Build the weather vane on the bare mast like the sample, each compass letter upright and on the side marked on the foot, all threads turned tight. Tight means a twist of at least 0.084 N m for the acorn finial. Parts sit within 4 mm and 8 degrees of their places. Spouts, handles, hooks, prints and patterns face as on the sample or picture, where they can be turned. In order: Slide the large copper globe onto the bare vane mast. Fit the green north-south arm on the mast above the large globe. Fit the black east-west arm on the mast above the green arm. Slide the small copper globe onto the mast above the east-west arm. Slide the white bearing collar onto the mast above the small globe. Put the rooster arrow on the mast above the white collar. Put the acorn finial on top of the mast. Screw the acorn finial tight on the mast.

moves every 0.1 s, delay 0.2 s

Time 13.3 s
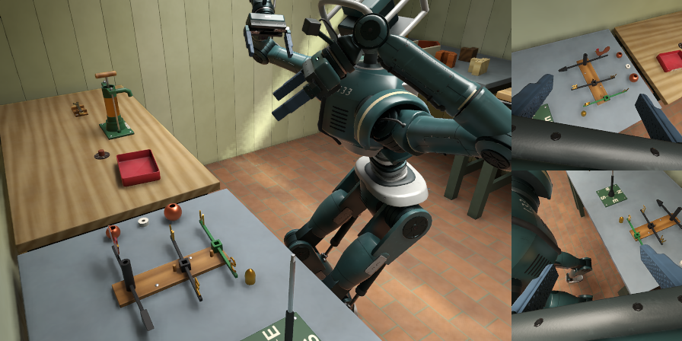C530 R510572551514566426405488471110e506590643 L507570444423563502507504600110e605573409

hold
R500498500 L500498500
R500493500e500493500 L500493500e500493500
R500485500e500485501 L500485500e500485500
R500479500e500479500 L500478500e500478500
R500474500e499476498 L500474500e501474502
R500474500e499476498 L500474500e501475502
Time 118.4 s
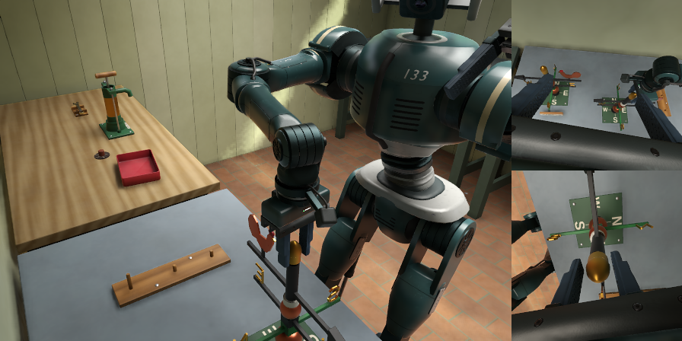C530 R514619388502600500435501424038e493564460 L562539360430563468462504592110e665542371

R500500500500443500500
R500500500500443500500
R500500500500443500500
R500500500500447500500
R500500500500466500500
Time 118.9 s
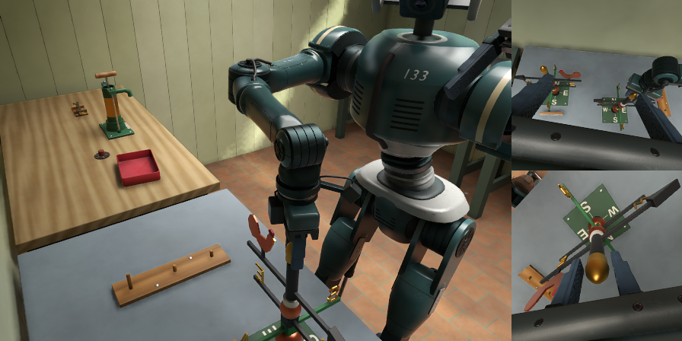C530 R514619388502600500532500405038e493564460 L562539360430563468462504592110e665542371

R500500500500487500500
hold
R500500500500500500488
hold
hold
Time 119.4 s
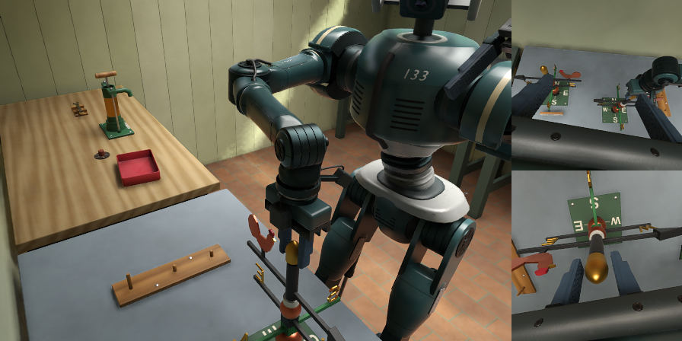C530 R514619388502600500559499420032e493565460 L562539360430563468462504592110e665542371

hold
hold
R500500499500500500497
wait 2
R500500499500524500500
R500500499500547500500
R500500499500556500500
R500500500500557500500
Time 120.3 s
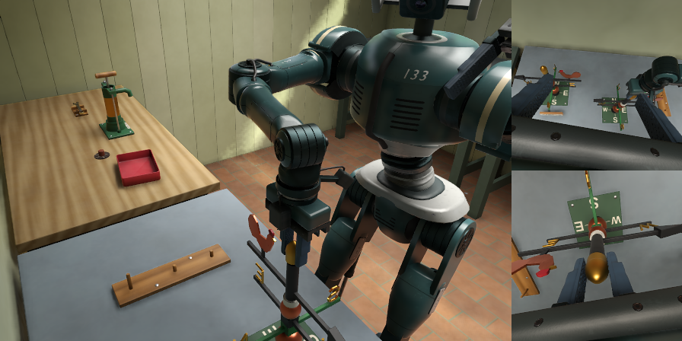C530 R514619388502600500540500408028e493564460 L562539360430563468462504592110e665542371

R500500500500557500500
R500500500500557500500
R500500500500557500500
R500500501500557500500
R500500501500556500500
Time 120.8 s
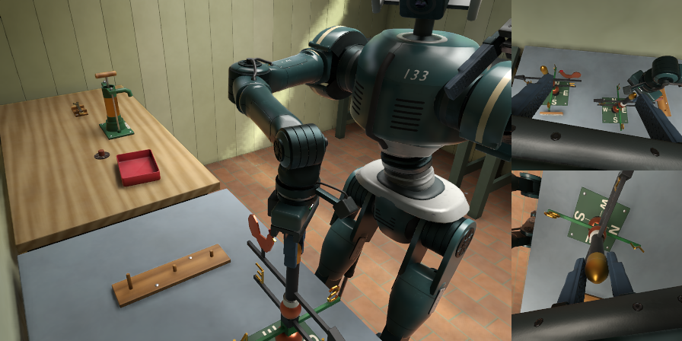C530 R514619388502600500441501419028e493564460 L562539360430563468462504592110e665542371

R501500501500557499500
R501500501500557499500
R501500501501557500500
R501500502501556499500
R502500502500557499500
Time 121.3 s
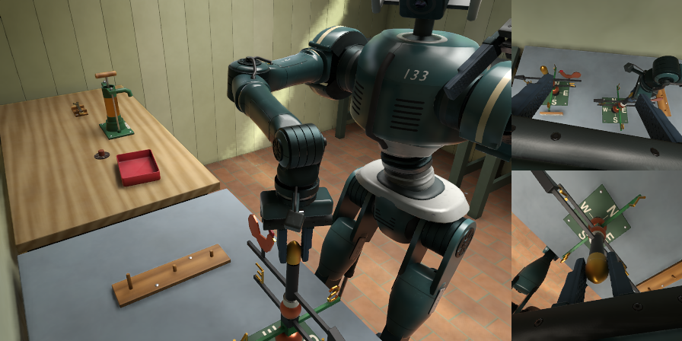C530 R514619387502600499401502511028e493563460 L561539360430563468462504592110e665542371

R502500501500557499500
R502500501501556499500
R502500501501556499500
R502500501500557499500
R502500501500557500500
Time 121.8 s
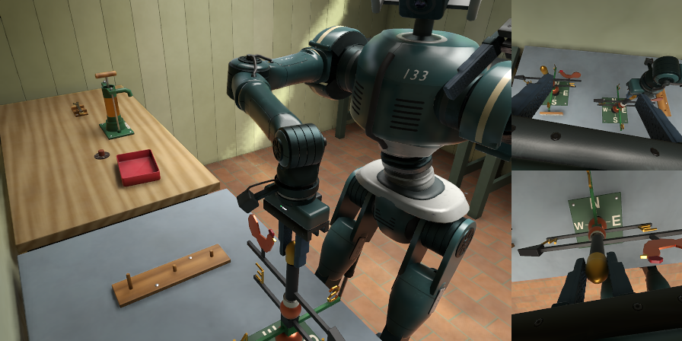C530 R513619388502600499459502591028e493562461 L561539360430563468462504592110e665542371

R502500500500552499500
R503500500500533499500
R502500500500513499500
hold
hold
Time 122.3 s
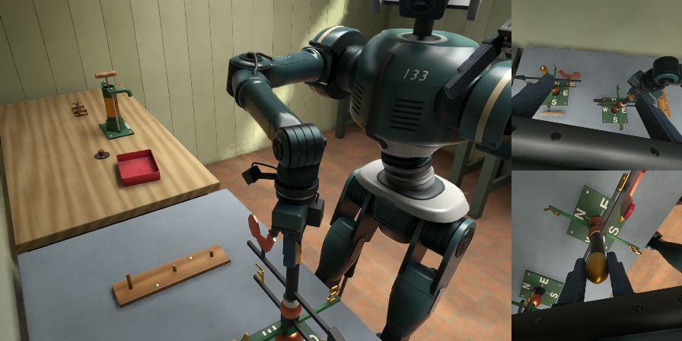C530 R513619388501600499538500592028e493561461 L561539360430563468462504592110e665542371

R502500500500477500510
R503500499500455500500
R502500500500446500500
R500500500500446500500
R499500500500446500500
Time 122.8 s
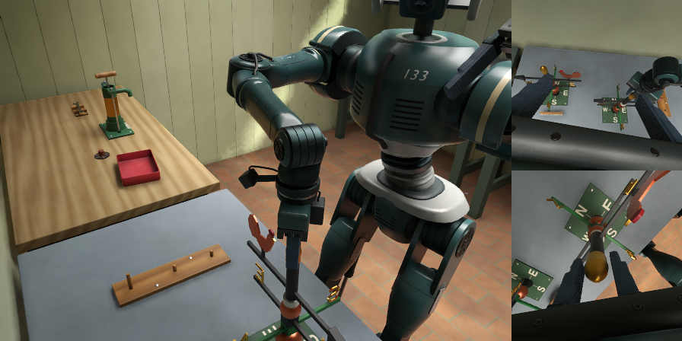C530 R514619388502600499499501600038e493562460 L562539360430563468462504592110e665542371

R500500500500446500500
R500500500499446500500
R500500500499446500500
R500500500500446500500
R500501500500445500500
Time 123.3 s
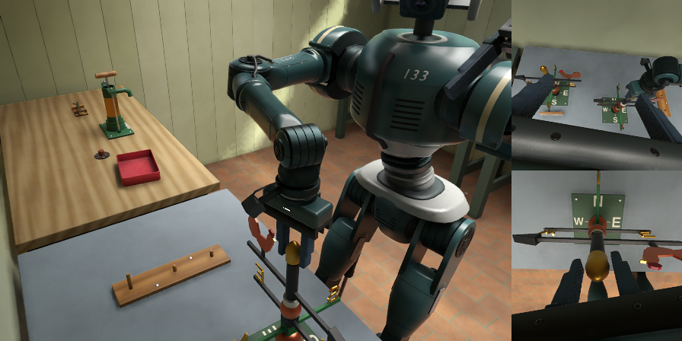C530 R514619388502600499416503554038e493563461 L562539360430563468462504592110e665542371

R500501500500445500500
R500500500499446500500
R500500500499446500500
R500500500499446500500
R500500500500446500500
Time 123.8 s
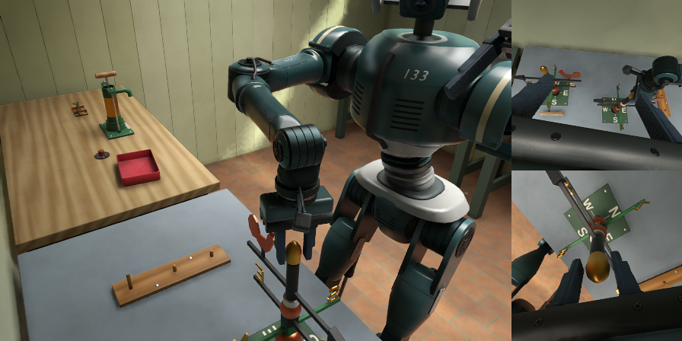C530 R514619388503600499409502459038e493564460 L562539360430563468462504592110e665542371

R500500500500446501500
R500500500500446500500
R500500500500446500500
R500500500500446500500
R500500500499449500500
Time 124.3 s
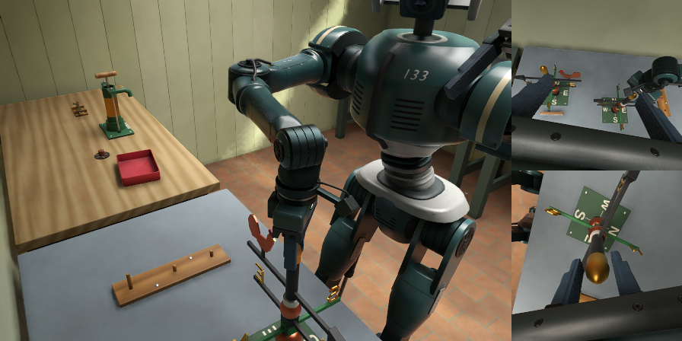C530 R514619388502600500484500401038e493565460 L562539360430563468462504592110e665542371

R500500500500467500500
hold
hold
R500500500500500500488
hold
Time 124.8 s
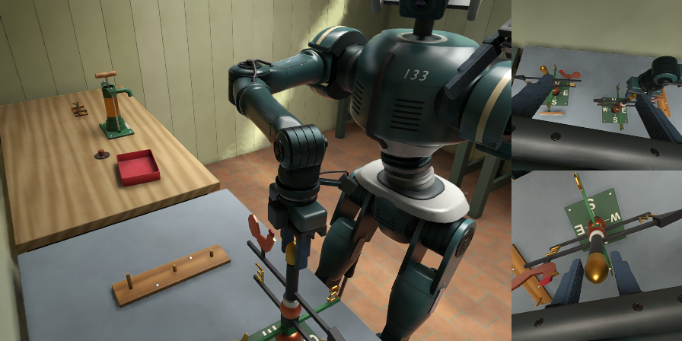C530 R514619388502600500542499409038e493565460 L562539360430563468462504592110e665542371

hold
hold
hold
R500500500499500500497
hold
hold
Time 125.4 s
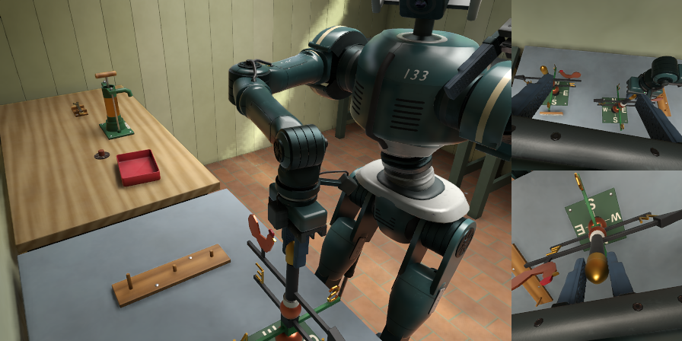C530 R514619388502600500542499409028e493565460 L562539360430563468462504592110e665542371

R500500500500522500500
R500500500500544500500
R500500500500553500500
R500500500500552499500
R500500500500553500500
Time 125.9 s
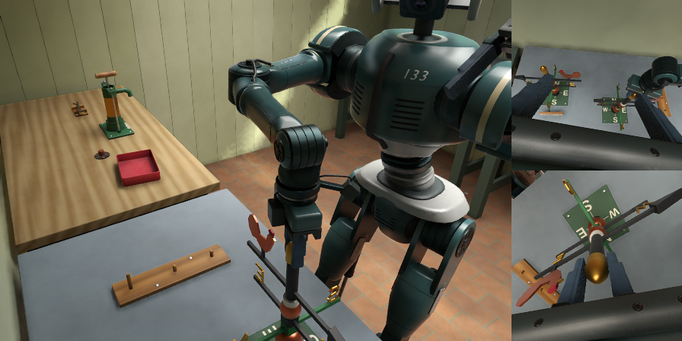C530 R514619388502600500503500400028e493564460 L562539360430563468462504592110e665542371

R500500500500553500500
R500500501500553500500
R500500501500553499500
R501500501501553499500
R501500501501553500500
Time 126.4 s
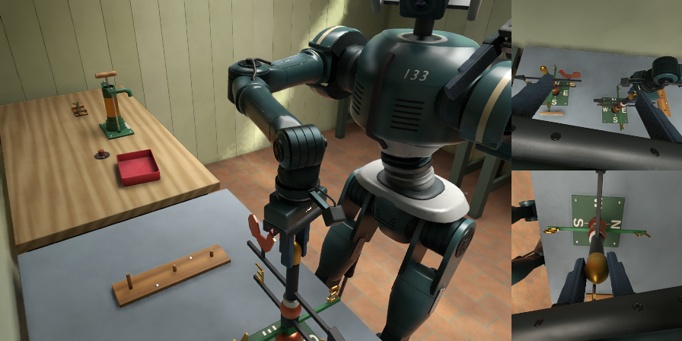C530 R514619387502600499419501441028e493564461 L562539360430563468462504592110e665542371

R501500501501553500500
R501500501500553499500
R501500501500553499500
R502500501501553499500
R502500501501553499500
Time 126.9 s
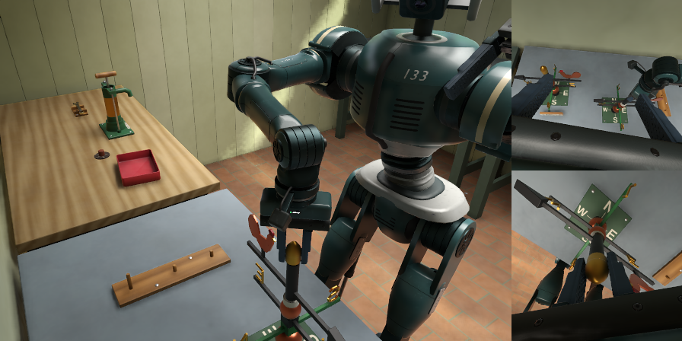C530 R513619387502600498406502533028e493563461 L562539360430563468462504592110e665542371

R502500501500553499500
R502500501500553499500
R502500501500551499500
R502500501500547499500
R502500500500540499500
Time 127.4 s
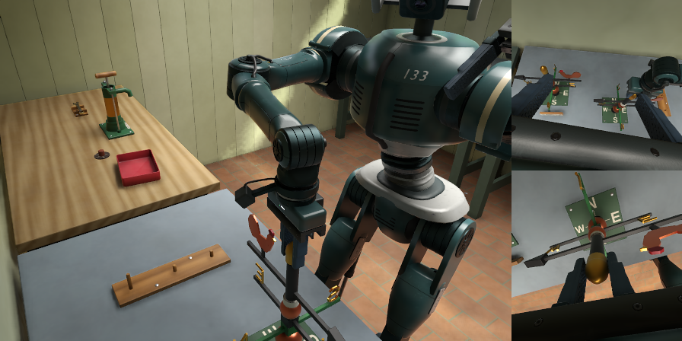C530 R513619388501600499475501597028e493562461 L561539360430563468462504592110e665542371

R502500500500531500500
R502500500500524500500
R502500500500513499500
R502500500500504499500
hold
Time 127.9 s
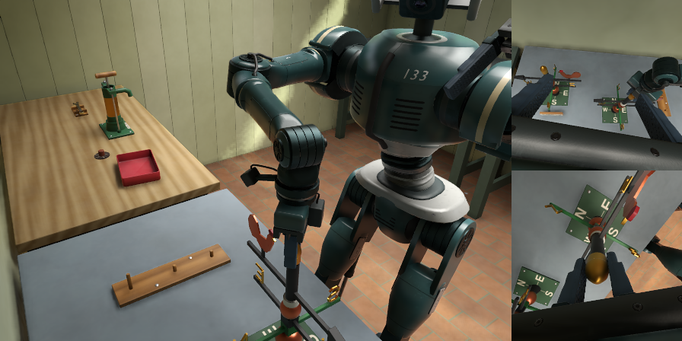C530 R513619388501600499534501594028e493561461 L561539360430563468462504592110e665542371

hold
R502500500500508500500
R502500500500517500500
R502500500500523500500
R502500500500526500500
